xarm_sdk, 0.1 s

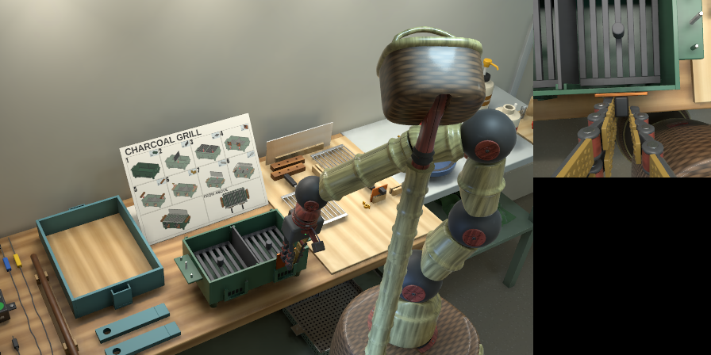R 315 149 974, 21 -5 -98, -19 -98 0, 15. Base. Camera -554 1023 2216, 59 -52 -62, -63 -77 5
arm.set_servo_cartesian([315.4, 149.0, 973.6, 179.7, -12.5, -10.8])
arm.set_gripper_position(98)
base.move(0.0, 0.0, 0.0)

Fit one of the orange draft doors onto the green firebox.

arm.set_servo_cartesian([315.6, 151.2, 971.5, 179.8, -12.8, -10.8])
arm.set_gripper_position(1)
